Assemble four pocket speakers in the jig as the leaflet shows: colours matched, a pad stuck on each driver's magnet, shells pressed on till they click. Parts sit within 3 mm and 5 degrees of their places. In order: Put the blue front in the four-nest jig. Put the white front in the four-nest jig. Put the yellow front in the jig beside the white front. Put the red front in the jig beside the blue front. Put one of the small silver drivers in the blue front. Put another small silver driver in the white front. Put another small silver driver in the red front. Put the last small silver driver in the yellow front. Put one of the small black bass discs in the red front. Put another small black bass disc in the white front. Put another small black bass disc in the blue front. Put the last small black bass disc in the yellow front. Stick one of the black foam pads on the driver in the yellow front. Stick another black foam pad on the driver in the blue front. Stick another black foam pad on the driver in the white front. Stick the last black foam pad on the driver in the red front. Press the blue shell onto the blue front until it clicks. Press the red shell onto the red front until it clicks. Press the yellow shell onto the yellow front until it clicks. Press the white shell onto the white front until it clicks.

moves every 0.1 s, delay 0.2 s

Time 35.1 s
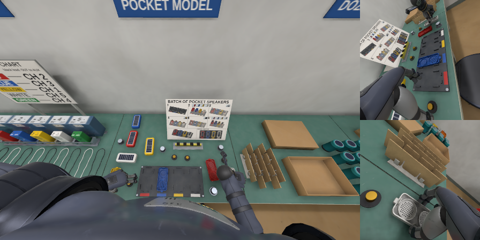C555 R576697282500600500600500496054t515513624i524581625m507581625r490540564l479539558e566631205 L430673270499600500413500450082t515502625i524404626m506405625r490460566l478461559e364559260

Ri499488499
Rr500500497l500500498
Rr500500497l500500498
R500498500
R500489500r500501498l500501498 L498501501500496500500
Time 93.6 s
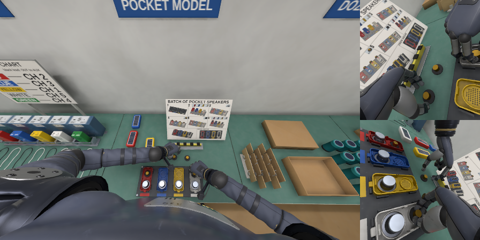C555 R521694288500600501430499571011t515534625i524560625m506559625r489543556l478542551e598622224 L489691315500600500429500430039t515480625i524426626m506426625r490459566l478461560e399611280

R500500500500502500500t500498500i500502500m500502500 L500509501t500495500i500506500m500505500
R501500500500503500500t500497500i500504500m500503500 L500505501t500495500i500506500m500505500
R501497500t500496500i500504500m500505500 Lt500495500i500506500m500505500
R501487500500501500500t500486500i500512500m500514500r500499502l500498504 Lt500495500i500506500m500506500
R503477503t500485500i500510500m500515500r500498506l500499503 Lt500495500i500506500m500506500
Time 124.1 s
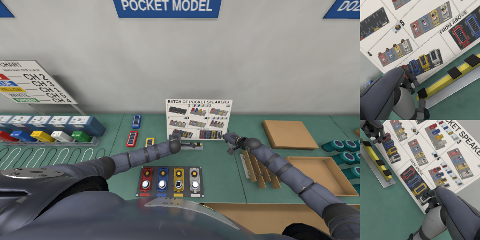C555 R570681329500600500462500592072t515488623i516606624m506544575r490540566l478539559e614608239 L495692335500600500499500400017t517476607i517431608m506456574r490460566l479461560e423624278

L500500500t500497500i500505500
Lt500497500i500505500
Lt501496500i501505500
Lt500500499i500501499
Lt501498498i501503498m500500498r500500498l500500498
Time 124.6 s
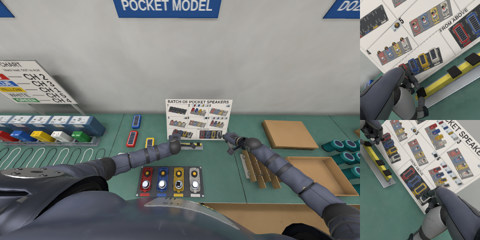C555 R570681329500600500462500592072t515488623i516606624m506544575r490540566l478539559e614608239 L495693335500600501500501400009t517472607i518439609m506456574r490460566l479461560e423625277

Lt500498498m500500497r500500497l501500497
L500498500t500497499i500504499m500500497
L500495500m500500497r500500497l501499497
L499488497m500500497r500500497
L497482492i501504498m500500497
L491484476m500500497r499499498l500499498e481497492
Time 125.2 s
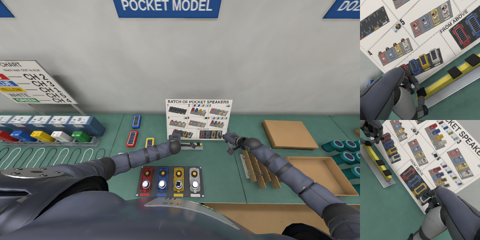C555 R570681329500600500462500592072t515488623i516606624m506544575r490540566l478539559e614608239 L495692335500600501500501400008t517470606i518439608m507456570r491460562l479460556e423625277

L485489460
L481494450
L480498447
L480500447e474495472
L481501447499501500500e475493474
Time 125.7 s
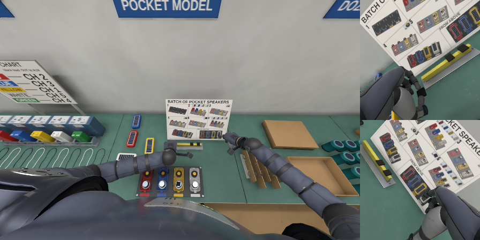C555 R570681329500600500462500592072t515488623i516606624m506544575r490540566l478539559e614608239 L487685314500600501500501400007t517470606i518439608m507456566r490459559l479459554e410623266

L481501447e477492473
L481501447e479492472
L481503448e481491473
L482505451e484491476
L486510463
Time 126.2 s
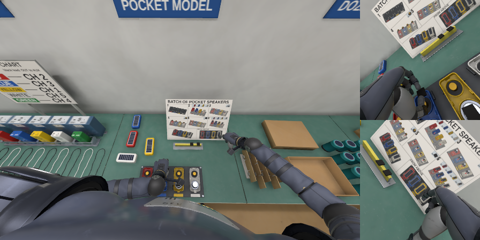C555 R570681329500600500462500592072t515488623i516606624m506544575r490540566l478539559e614608239 L477686286500600500499500400007t517470606i518439608m507456566r490459559l479459554e398619252

L491514477
L496510490
hold
hold
hold
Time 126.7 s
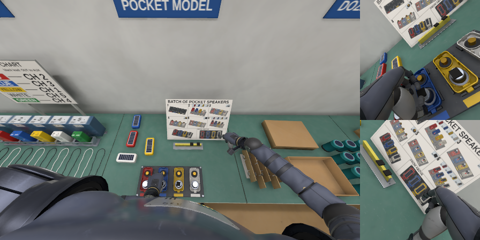C555 R570681329500600500462500592072t515488623i516606624m506544575r490540566l478539559e614608239 L472690274500600500499500400007t517470606i518439608m507456566r490459559l479459554e395617246

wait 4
L500503500
L500507500
L500507500
L499506500
L499504500
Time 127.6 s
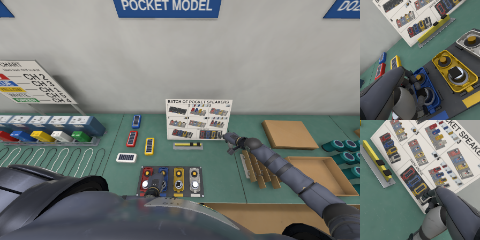C555 R570681329500600500462500592072t515488623i516606624m506544575r490540566l478539559e614608239 L473692275500600500499500400007t517470606i518439608m507456566r490459559l479459554e395617246

L500503500
hold
hold
hold
hold
hold
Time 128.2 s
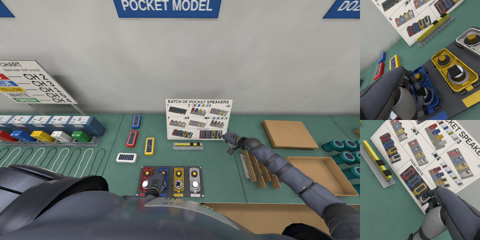C555 R570681329500600500462500592072t515488623i516606624m506544575r490540566l478539559e614608239 L472693275500600500499500400007t517470606i518439608m507456566r490459559l479459554e396618246

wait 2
Lt500499500i500502499
L500501499500499500500t500499500i500501500
Lt500502500i500499500
L500500500500501500500t500504500i500497500
L500497501t500505502i500496500
L500493503t499507501i499491500m500500502r500500501l500500501
L500494508t499507500i498490500m500500504r500501503l500502503
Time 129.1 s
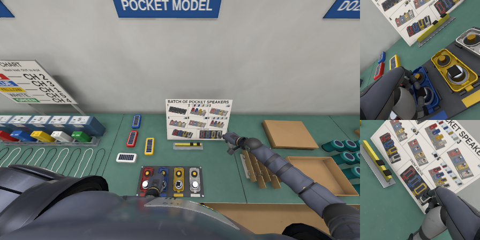C555 R570681329500600500462500592072t515488623i516606624m506544575r490540566l478539559e614608239 L473693275500600500499500400012t517473607i518436608m507456566r490459559l479459554e395618246

L500497513m500500506r500502503l500501504
L500500513t500502499m500500505r500502503l501501504
L500503508r500500502l500500502
L500505503m500500502r500500502l500500502
L500505501
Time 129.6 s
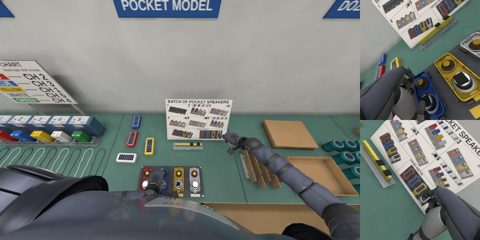C555 R570681329500600500462500592072t515488623i516606624m506544575r490540566l478539559e614608239 L472691279500600500499500400023t516480606i516427608m507456573r490461563l479461558e395617247

L500503500r500500502l501500501
Lr500499501
Lt501500501r500499501
hold
hold
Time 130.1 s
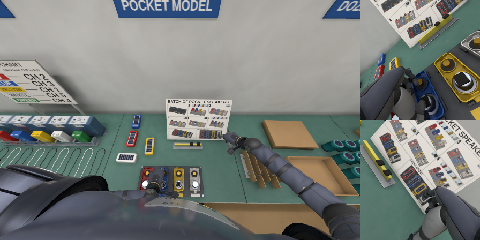C555 R570681329500600500462500592072t515488623i516606624m506544575r490540566l478539559e614608239 L473693280500600500499500400023t516479605i516427608m507456574r490460565l479461560e396618248

Lt501501502
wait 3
R494500501500502500500t500512502i499486502 L500494500e498499504
R489501502500503500500t500516501i499482498 L498484502
R486501503500504500500t500514499i500484496 L490478510
R486501502500504500500t500510494i501487485 L480478517t500499499
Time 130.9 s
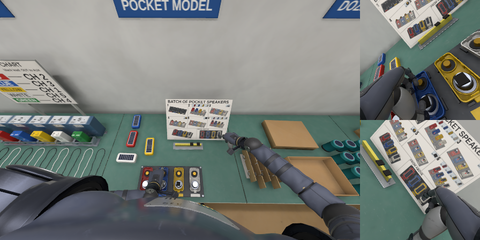C555 R568681329500600500464500593062t515494624i515597625m506544575r490540566l478539559e612609239 L472690280500600500499500400024t517480607i516427608m507456574r490460566l479461560e394617249

R482501502500505499500t500510487i501489485 L472483524
R478501503500506499500t501510484i501490489 L468490528
R476501504500507500500t501510488i500497496 L467494529
R476502504500507500500t500505494i500497499 L470496527e481474516
R475502504501507500500t500504498 L477497521
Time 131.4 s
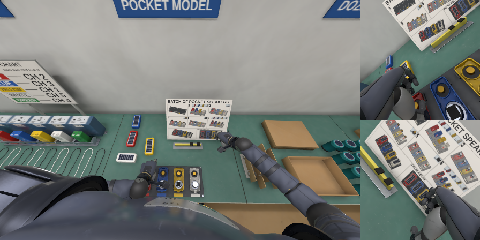C555 R560681331500600500471500596033t516513613i516576608m506544575r490540566l478539559e606615240 L461682290500600500499500400023t517480607i516427608m507456574r490460566l479461560e385608254

R475502504501507500500t500501499i500499500 L483498515
R475502503500507500500t500504499i500497499m500500498r500500499l501500499 L491499508
R475502504500507500500t500501500i500499500m500500499r499500500l501500500
R476503504500507500500t500503500i500496499m500500498r500500499l500500499
R477505504500507499500t501500500i500501500m500500501r500500501l500500501
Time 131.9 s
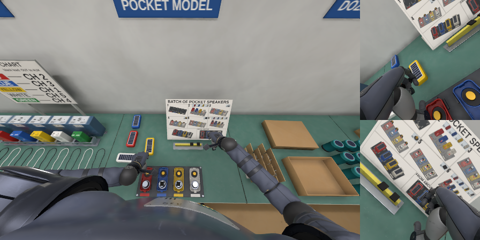C555 R546682333500600500486500599023t516520606i517573607m506544574r490540566l479539559e590624241 L450681300500600500499500400023t517480606i516427608m507456574r490460566l479461560e378598259

R477506503500507499500
R478506503500506500500t500499500
R484507502500504500500
R491508501500502500500
R494509501500502500500
